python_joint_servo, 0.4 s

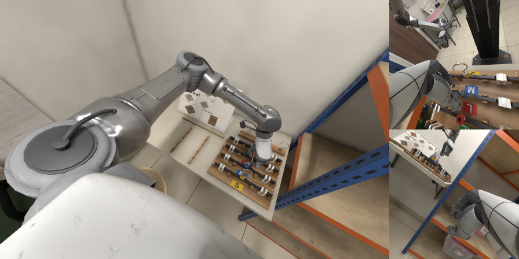R joints -2 59 -116 91 -83 -95 149, 98 -329 812, 49 5 -87, 87 7 50, 26, tips 15 30 134, 25 71 135, 6 72 136, -11 72 131. L joints 82 29 -92 97 110 -56 -69, 516 -31 1000, 13 9 -99, 77 62 15, 6, tips 17 -35 123, 18 -68 124, 7 -47 80, -11 -43 71. Torso joints 900. Base. Head 33 51. Camera 118 41 1593, 53 34 -78, 55 -84 0
right.servo_j([-0.030, 1.028, -2.027, 1.594, -1.457, -1.659, 2.592])
right.gripper.move(0.026)
right.move_thumb(0.015, 0.030, 0.134)
right.move_index(0.025, 0.071, 0.135)
right.move_middle(0.006, 0.072, 0.136)
right.move_ring(-0.011, 0.072, 0.131)
left.servo_j([1.426, 0.507, -1.614, 1.697, 1.928, -0.977, -1.209])
left.gripper.move(0.006)
left.move_thumb(0.017, -0.035, 0.123)
left.move_index(0.018, -0.068, 0.124)
left.move_middle(0.007, -0.047, 0.080)
left.move_ring(-0.011, -0.043, 0.071)
torso.move(0.900)
base.move(0.000, 0.000, 0.000)
head.move(0.577, 0.888)

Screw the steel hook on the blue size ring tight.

right.servo_j([-0.030, 1.028, -2.028, 1.595, -1.458, -1.660, 2.591])
left.servo_j([1.456, 0.345, -1.594, 1.553, 1.957, -1.399, -1.955])
left.move_index(0.018, -0.067, 0.124)
